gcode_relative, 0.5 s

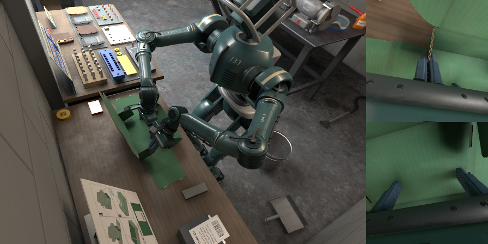R 460 -13 795, 2 0 -100, 3 -100 0, 109. L 510 134 835, 53 1 -85, 1 -100 0, 3. Base. Camera 727 595 1647, -39 -51 -77, -87 48 13

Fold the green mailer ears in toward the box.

T1 G91 G1 X0.3 Y0.5 Z11.4 A0.0 B0.0 C0.0 S110.0
T2 G91 G1 X-1.0 Y0.2 Z-1.1 A0.0 B-0.3 C-0.1 S0.0
